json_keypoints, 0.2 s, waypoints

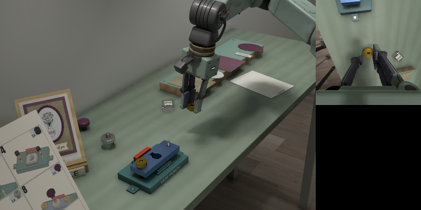R 529 220 96, 13 8 -99, 99 -7 12, 24. Base. Camera -106 1023 660, 60 -64 -48, -74 -67 -4
{"arm": {"points": [513.8, 210.4, 214.9, 507.4, 221.2, 93.6, 550.6, 218.4, 98.9]}, "base": [0.0, 0.0, 0.000]}

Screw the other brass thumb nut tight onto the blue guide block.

{"arm": {"points": [506.3, 267.0, 221.2, 499.2, 272.4, 100.2, 533.6, 275.5, 103.3]}, "base": [-0.2, 0.1, 0.000]}
